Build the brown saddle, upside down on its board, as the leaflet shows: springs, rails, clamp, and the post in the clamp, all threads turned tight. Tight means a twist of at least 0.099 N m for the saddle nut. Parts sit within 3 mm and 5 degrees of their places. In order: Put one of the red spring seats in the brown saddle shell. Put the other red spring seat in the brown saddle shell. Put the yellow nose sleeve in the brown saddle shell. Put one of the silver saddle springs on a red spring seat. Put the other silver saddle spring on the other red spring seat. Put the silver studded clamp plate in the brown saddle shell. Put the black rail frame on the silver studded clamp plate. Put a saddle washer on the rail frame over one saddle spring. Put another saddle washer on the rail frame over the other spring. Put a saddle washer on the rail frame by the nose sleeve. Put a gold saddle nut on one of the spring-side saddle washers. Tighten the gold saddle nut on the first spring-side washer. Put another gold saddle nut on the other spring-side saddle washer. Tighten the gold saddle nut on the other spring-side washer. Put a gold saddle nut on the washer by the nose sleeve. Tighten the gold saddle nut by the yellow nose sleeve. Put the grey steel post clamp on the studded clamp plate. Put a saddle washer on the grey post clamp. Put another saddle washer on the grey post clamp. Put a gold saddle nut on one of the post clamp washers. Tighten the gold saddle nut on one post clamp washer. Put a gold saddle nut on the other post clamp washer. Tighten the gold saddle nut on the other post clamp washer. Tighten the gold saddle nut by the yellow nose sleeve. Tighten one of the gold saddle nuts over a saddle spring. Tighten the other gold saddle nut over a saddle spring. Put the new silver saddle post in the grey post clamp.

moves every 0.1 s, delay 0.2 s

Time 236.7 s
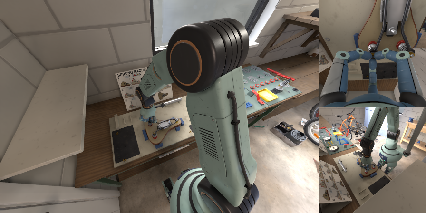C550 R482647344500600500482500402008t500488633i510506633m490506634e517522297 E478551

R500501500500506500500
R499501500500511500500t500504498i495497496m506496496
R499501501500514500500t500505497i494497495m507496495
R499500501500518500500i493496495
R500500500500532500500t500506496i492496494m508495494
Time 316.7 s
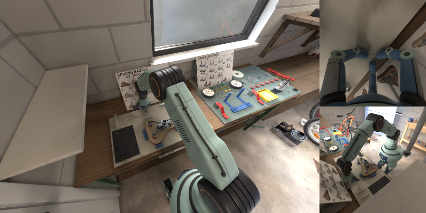C550 R468672386500600500464500593022t500481633i516510632m484509632e504559326 E478551

hold
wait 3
Rt500505500i496498500m504498500
hold
Rt500505500i496497500m505498500
Rt500504500i496497500m505498500
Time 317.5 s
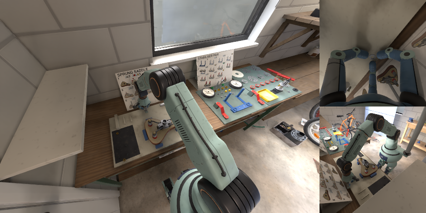C550 R468672386500600500464500593021t500482633i516509632m484509633e504559326 E478551

Rt500504500i496497500m504497500
Rt500504500i496498500m504497500
Rt500500499i498499499m502499499
Rt500502498i496498497m504498497
hold
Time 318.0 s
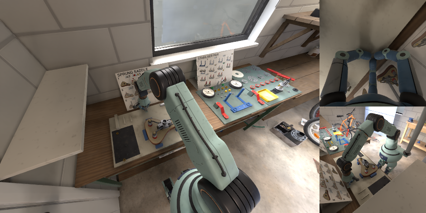C550 R468672386500600500464499593010t500488633i511506634m489507634e504559326 E478551

Rt500502498i497498497
hold
hold
R501492499m503498497
R503482496500499500500
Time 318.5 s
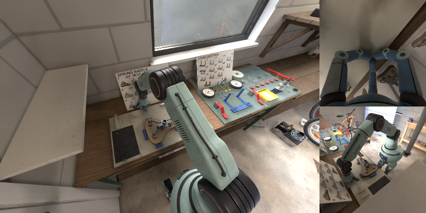C550 R468672386500600500464499593010t500487633i511506633m489507633e504559326 E478551

R509476486500495500500
R515475475500492500500
R520476466500490500500
R523477461499488500500
R525478459499487499500
